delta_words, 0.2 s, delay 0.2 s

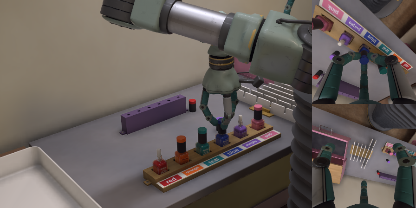R 414 317 1237, 0 100 0, -92 0 -40, 142, tips 0 -82 147, 71 41 147, -71 41 147. L 135 532 1057, 0 100 0, 20 0 -98, 17, tips 0 17 146, 14 -8 146, -14 -8 146. Base. Camera 616, -3 41 91, 100 6 0

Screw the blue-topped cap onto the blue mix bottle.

R tipaway 0 L right 0 tipaway 0 close 1t500501500i501500500m499500500
